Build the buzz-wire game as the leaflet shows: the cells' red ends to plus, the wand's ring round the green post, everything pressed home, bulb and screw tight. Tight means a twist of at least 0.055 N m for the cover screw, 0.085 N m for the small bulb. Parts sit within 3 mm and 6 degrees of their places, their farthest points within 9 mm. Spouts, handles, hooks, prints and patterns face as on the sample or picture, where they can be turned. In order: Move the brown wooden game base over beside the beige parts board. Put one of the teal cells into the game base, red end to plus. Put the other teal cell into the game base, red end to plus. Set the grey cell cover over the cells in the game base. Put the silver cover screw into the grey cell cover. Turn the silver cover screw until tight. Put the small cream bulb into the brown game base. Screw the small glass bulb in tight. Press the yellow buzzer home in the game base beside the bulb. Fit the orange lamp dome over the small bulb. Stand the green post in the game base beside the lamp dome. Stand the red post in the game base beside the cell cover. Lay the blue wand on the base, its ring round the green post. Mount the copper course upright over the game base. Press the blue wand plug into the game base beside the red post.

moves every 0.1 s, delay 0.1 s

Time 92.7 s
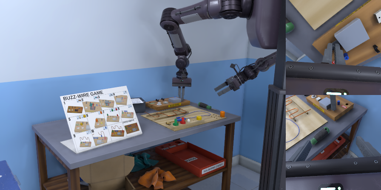C513 R607593662416555507509500600110e720511625 L557606669499600501402499522006e534491614

L501499499500556500500e505491508
L501499499499556500500
L500499499499557500500
L500499499500555500500
L500499499500544500500
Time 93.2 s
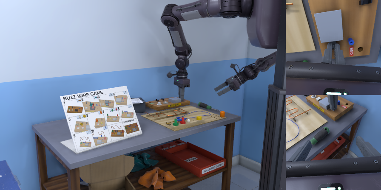C513 R607593662416555507509500600110e719511625 L557606668500600500472500596006e536486616

L500499499500532500510
L500499499500517500507
hold
hold
L501499499500500500500
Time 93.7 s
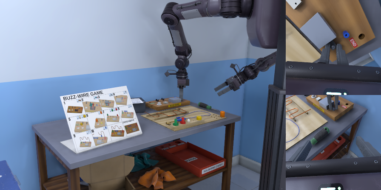C513 R607593662416555507509500600110e719511625 L557606668500600500512500599013e536484618

hold
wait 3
L501499499500487500500
L501499499500472500500
L500499499500459500500
L500498499500449500500
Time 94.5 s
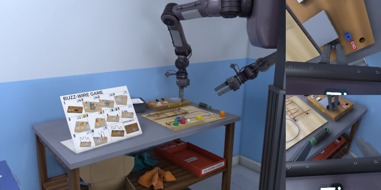C513 R607593662416555507509500600110e719511625 L557606669500600500491500600013e536485617

L500498498500444500500e499507498
L501499498500443501500
L502499499500444501500
L501499499501444500500
L500499499501444500500
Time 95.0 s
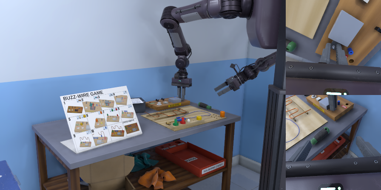C513 R607593662416554507509500600110e720511625 L557606668500600500410500544013e535489615

L500499499500443500500
L501499499500443500500
L501499499500444500500e502506501
L501499499500444500500
L501498500500444500500
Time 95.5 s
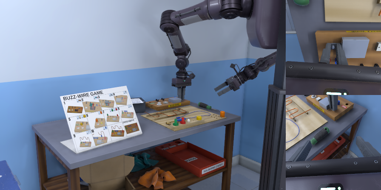C513 R607593662416555507509500600110e720511625 L557606668500600500418500442013e534493612

L500499498500444500500
L501499499500443501500
L501499499500444500500
L501499499500444500500
L500499499500443500500e502505501
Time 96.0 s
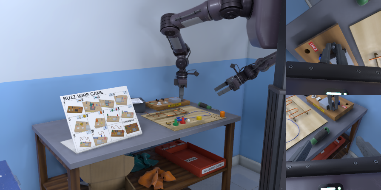C513 R607593662416555507509500600110e720511625 L557606668500600500512500401013e533497610

L501499499500443500500
L501499499500443500500
L501499498500444500500
L501499499500444500500
L501499499500443500500
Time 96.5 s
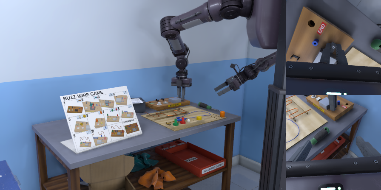C513 R607593662416555507509500600110e720511625 L557606668500600500593500463013e533500608

L501499499500443500500
L501499499500446500500e503505501
L501499499500456500500
L501499500500468500487
L501499499500483500500
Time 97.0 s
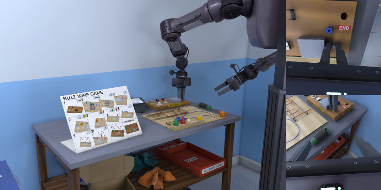C513 R607593662416555507509500600110e720511625 L557606668501600500581500558013e533503606

hold
hold
L500499499500500500500
hold
L500499499500502500500
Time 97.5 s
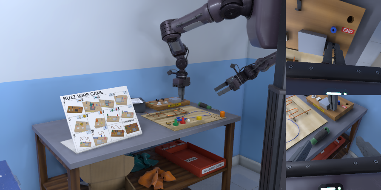C513 R607593662416554507509500600110e720511625 L557606668501600500571500570005e534504606

L500499499500513500500
L500499499500527500500
L500499499500541500500
L500499499501551500500
L500499499501555500500
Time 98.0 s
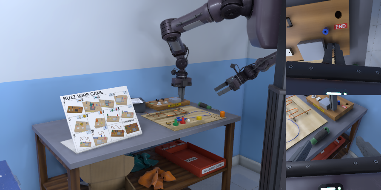C513 R607593662416554507509500600110e720511625 L557606668501600499596500529005e534503607

L500499499500556500500e502492508
L501499499500556500500
L501499499500557500500
L501499499500557500500
L501499499500556500500
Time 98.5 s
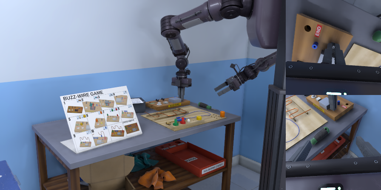C513 R607593662416555507509500600110e719511625 L557606668500600499571499429006e533499609

L501499499500556500500
L501499499500556500500
L501499499500556500500e502492506
L501499499500557500500
L501499499500557500500
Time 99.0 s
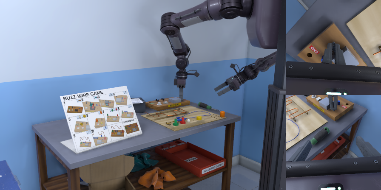C513 R607593662416555507509500600110e720511625 L557606668500600500472499404006e534496611

L501499499500556500500
L501499499500556500500
L501499499500557500500
L501499499500557500500e503491507
L501499499500556500500
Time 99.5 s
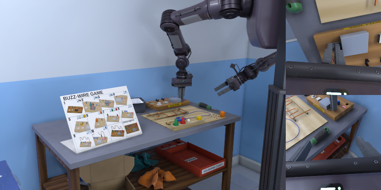C513 R607593662416555507509500600110e720511625 L557606669499600500402499479006e534493613

L500499498500556500500
L500499498500556500500
L500499499500556500500
L500499499500557500500
L500499499500557500500e506490509
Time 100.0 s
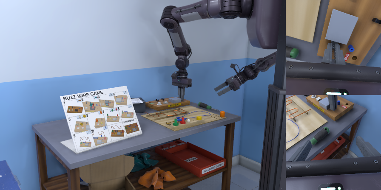C513 R607593662416554507509500600110e720511625 L557606669500600501435499576005e535488615

L501499499500554500500
L500499499500544500500
L500499498500532500510
L500499498500517501508
hold
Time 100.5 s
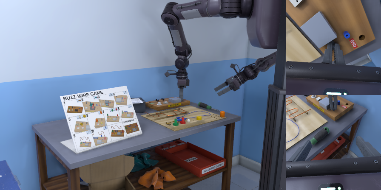C513 R607594662416555507509500600110e720511625 L557606669501600500510500599005e536484618

hold
L501498500500500500500
hold
hold
hold
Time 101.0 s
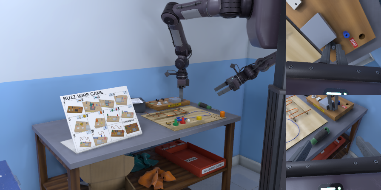C513 R607593662416554507509500600110e720511625 L557606668500600500512500599013e537484618

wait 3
L501499499500487500500
L501499499500472500500
L500499499500458500500
L500499499500449500500
L501499499500445500500
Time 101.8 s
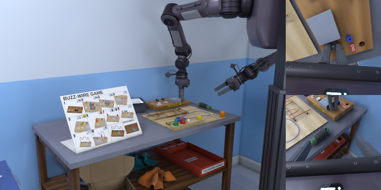C513 R607593662416555507509500600110e720511625 L557606669500600500474500597013e536486617

L501499499501444501500
L501499499500443501500
L501499499500443500500
L501499499501444500500e500507498
L500499498500444500500
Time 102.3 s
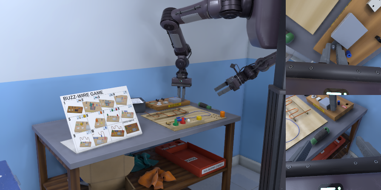C513 R607593662416555507509500600110e720511625 L557606669500600500403500524013e534491614

L501498499500444500500
L501499499500443500500
L501499499500443501500
L501499499500444501500e502505500
L501499499500444500500
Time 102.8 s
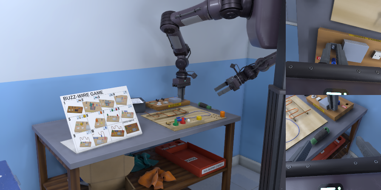C513 R607593662416555507509500600110e720511625 L557606668500600500433499426013e534495611

L501499499500444500500
L500499499500443500500
L501499499500443500500
L501499499500444500500
L501499499500444501500e502505500
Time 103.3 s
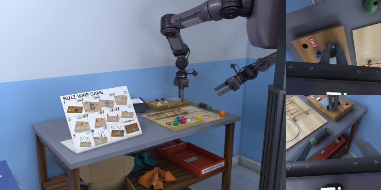C513 R607593662416555507509500600110e720511625 L557606668500600499533499406013e533498609

L501499499500444501500
L501498499500443500500
L501499498500443500500
L500499499500444500500
L501499499500444500500
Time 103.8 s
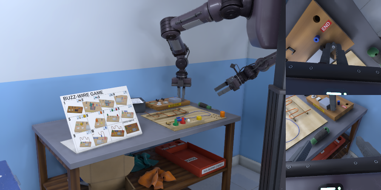C513 R607593662416555507509500600110e720511625 L557606668500600499599500484013e533501607

L501499499500446500500e502505500
L501499499500456500500
L501498500501468500487
L501499499500483501500
L500499499500494500500
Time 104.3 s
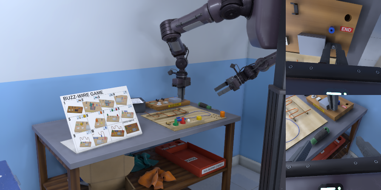C513 R607593662416555507509500600110e720511625 L557606668501600500575499566013e533504606

hold
L500499499500503500500
L500499499500514500500
L500499499500527500500
L500499499500541500500
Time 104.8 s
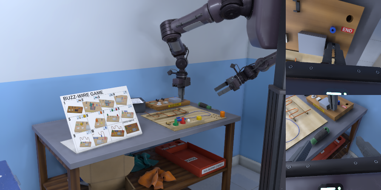C513 R607593662416555507509500600110e720511625 L557606668501600500577500564006e534504606

L501499499501551500500
L501499499501555500500e501493506
L501499499500556500500
L501499499500557500500
L501499499500557500500
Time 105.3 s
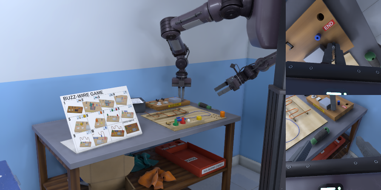C513 R607593662416555507509500600110e720511625 L557606668500600500597499476006e533501608

L501499499500556500500
L501499499500556500500
L501499499500557500500e502492506
L501499499500557500500
L501499499500556500500
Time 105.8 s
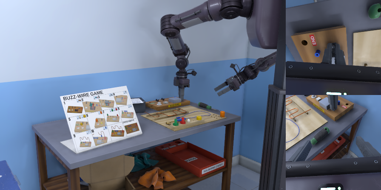C513 R607593662416555507509500600110e720511625 L557606668500600499525500403006e534497610

L501499499500556500500
L501499499500557500500
L501499499500557500500e503492507
L501499498500556500500
L501499498500556500500
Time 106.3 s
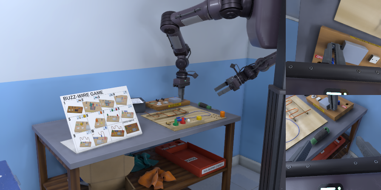C513 R607593662416555507509500600110e720511625 L557606669499600500427500432006e534494612

L501499498500556500500
L501499498500557500500
L501499498500557500500
L500499498500557500500e504492508
L500499498500556500500
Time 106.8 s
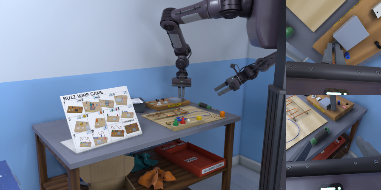C513 R607593662416555507509500600110e720511625 L557606669500600501405500532006e534490614

L500499499500556500500
L500499499500556500500
L500499499500555500500
L500499499500545501500
L500499499500532501510
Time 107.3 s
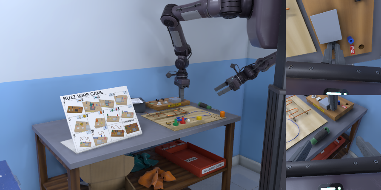C513 R607593662416554507509500600110e720511625 L557606668501600501482499598006e536486616

L500499499500517500506
hold
hold
hold
hold
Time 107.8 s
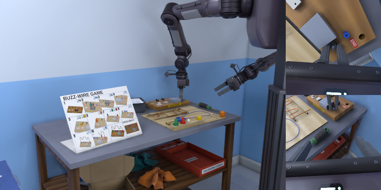C513 R607593662417555507509500600110e720511625 L557606668501600500512499599016e536485617

hold
hold
hold
L501499499500487501500
L501499499500471501500
L501499499500457500500e500504498
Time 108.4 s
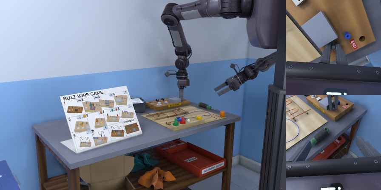C513 R607593662416555507509500600110e720511625 L557606668500600500498500600012e536485617

L500499499500447500500
L500499499500443500500
L501499499500441500500
L501498499500441500500
L501498499500442500500
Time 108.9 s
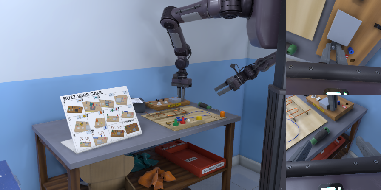C513 R607593662417555507509500600110e720511625 L557606668500600500413500550012e535489615

L500499499501442500500
L500499499500442501500e501506499
L501499499500441500500
L502499500500442500500
L500499498500442501500
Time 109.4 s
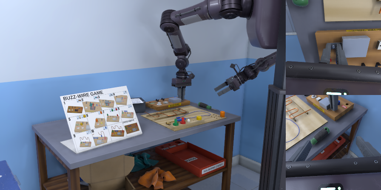C513 R607593662416555507509500600110e720511625 L557606668500600500417500444012e534493612

L501499499500442501500
L501499499500441500500
L502499499500442500500e502505500
L501499499500442500500
L501499499500442500500
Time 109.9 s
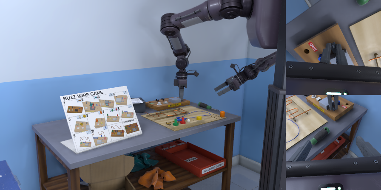C513 R607593662416555507509500600110e720511625 L557606668500600499512499401012e534497610

L500499499500441500500
L500499499500441500500
L501499499500442501500
L502499499500442500500e502505500
L501499499500442500500
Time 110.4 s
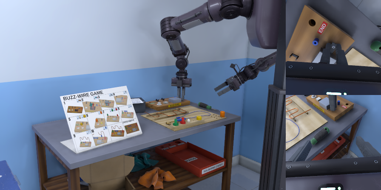C513 R607593662416555507509500600110e720511625 L557606668500600499595500467012e534501608

L500498499500442500500
L501499498500441500500
L501499499500443500500
L501499499500454500500
L501499499500467500488
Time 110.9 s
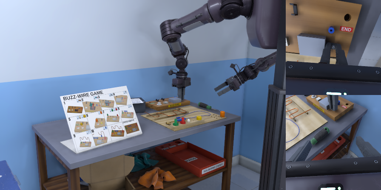C513 R607593662416555507509500600110e720511625 L557606668501600500574499568012e534504606

L500499499500483501500
L500499499500495501500
L501499499500499500500
hold
hold
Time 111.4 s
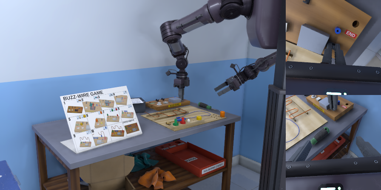C513 R607593662416555507509500600110e720511625 L557606668500600500556500583006e534506605

L501499499500503500500
L501499499500513500500
L501499499500526500500e501495505
L501499499500540500500
L501499499500550500500
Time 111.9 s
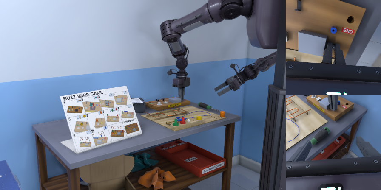C513 R607593662416555507509500600110e720511625 L557606668500600500577500563006e534504606

L501499499500554500500
L501499499500555500500
L501499499500555499500
L501499499500555499500e502493507
L501499499500555500500
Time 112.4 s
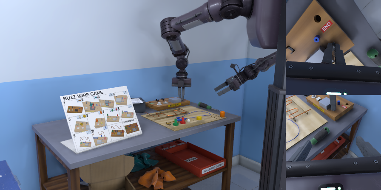C513 R607593662416555507509500600110e720511625 L557606668500600500594500467006e533502607

L501499499500555500500
L501499499500555500500
L501499499500556500500
L501499499500555500500
L500499499500555500500e502493507
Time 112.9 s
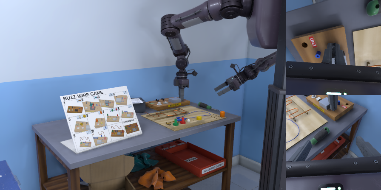C513 R607593662416555507509500600110e719511625 L557606668500600499518499402006e534498610

L500499499500555500500
L500499499500555500500
L500499499500555500500
L501499499500556500500
L501499499501556500500e503493507
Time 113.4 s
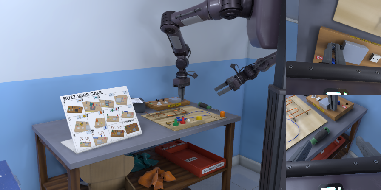C513 R607593662416554507509500600110e720511625 L557606668500600500424499434006e534494612

L501499499500556500500
L501499499500556500500
L500499499500556500500
L500499499500556500500
L500499499500556500500
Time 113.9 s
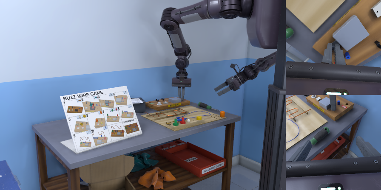C513 R607593662416555507509500600110e720511625 L557606668500600500406500533006e534490614

L500499499500556500500e505491508
L500499499500554500500
L501499499500544500500
L501499499500533500500
L501499499500525500500
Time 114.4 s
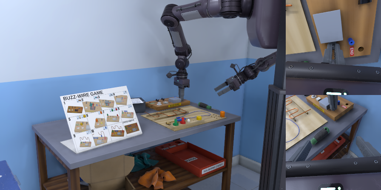C513 R607593662416555507509500600110e719511625 L557606668500600500470500595005e536486617

L501499499500518500500
L501499499500510500500
hold
hold
hold
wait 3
